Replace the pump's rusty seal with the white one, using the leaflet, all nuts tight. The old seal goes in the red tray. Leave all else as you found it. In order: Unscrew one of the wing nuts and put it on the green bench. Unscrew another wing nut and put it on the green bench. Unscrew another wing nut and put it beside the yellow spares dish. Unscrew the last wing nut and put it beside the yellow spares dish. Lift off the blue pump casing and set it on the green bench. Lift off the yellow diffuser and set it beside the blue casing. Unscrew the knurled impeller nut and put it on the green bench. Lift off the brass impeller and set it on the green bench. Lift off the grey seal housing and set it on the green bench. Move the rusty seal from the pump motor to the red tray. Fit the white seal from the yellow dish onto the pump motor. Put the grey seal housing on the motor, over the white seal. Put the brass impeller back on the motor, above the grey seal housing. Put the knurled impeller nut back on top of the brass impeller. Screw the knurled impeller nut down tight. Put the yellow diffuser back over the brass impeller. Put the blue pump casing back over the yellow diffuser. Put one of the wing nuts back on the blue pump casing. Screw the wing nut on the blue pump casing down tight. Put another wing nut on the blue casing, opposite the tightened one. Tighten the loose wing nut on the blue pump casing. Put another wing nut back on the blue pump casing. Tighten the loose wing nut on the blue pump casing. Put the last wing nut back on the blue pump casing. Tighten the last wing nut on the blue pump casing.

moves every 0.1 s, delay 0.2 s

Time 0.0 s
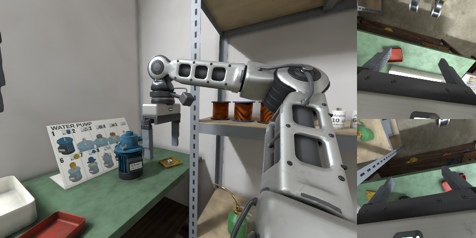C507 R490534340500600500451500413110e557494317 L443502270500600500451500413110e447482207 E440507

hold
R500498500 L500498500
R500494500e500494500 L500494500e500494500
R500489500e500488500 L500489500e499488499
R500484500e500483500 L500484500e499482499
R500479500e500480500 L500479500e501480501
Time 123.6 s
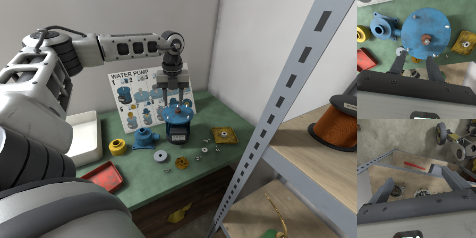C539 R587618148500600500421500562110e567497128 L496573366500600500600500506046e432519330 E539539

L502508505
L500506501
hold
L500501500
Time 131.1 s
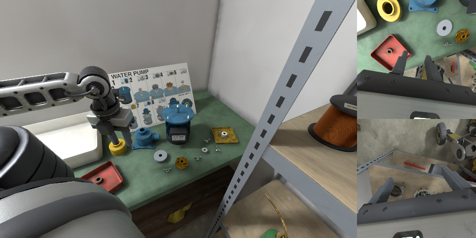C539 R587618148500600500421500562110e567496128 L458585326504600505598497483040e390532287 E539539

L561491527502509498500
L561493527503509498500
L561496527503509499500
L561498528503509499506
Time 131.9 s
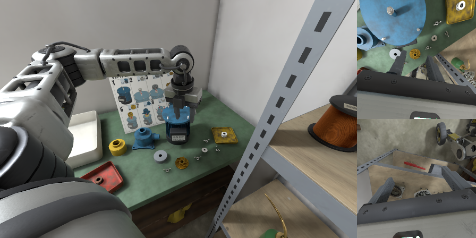C539 R587618148500600500421500562110e567497128 L510580350508599509590496458046e431526330 E539539

L559513528503509499500
L557518528504509499500
L555524527504509499500
L551531525504509499500
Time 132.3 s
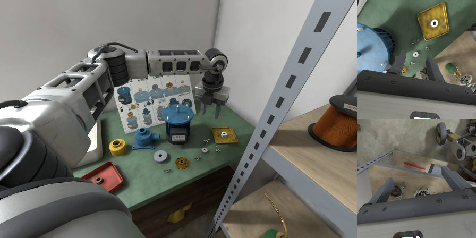C539 R587618148500600500421500562110e567497128 L536585362510599511584497446046e457527336 E539539

L540539521504508499500
L527544515504507499500
L513540509503505499500
L503531505
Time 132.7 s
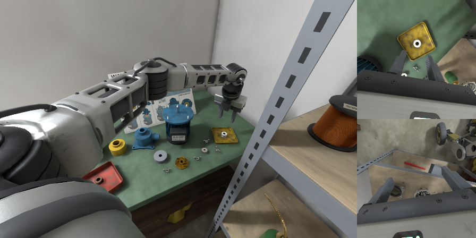C539 R587618148500600500421500562110e567497128 L555599371512598513577499436046e483534332 E539539

L498521503501500500500
L498515501
hold
hold
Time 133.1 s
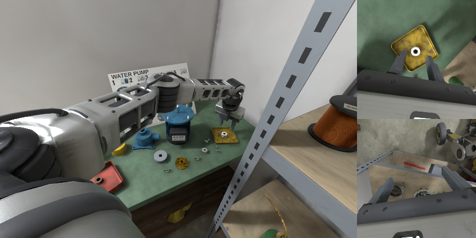C539 R587618148500600500421500562110e567497128 L558611373513598515575500434046e490542328 E539539

L500500501
hold
hold
L500513500
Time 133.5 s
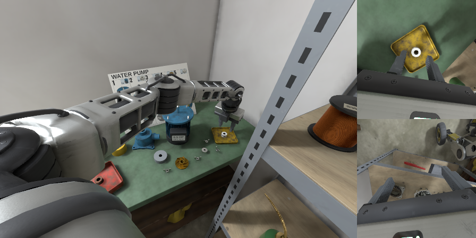C539 R587618148500600500421500562110e567497128 L558612373513598515575500434046e490543328 E539539

L500524500
L500526500
L501521500
L500516500
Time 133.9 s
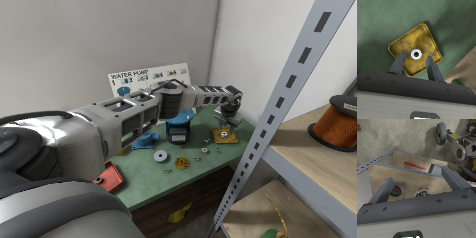C539 R587618148500600500421500562110e567497128 L558619373513598515575500434046e492546326 E539539

L500510500
L500504501
hold
hold
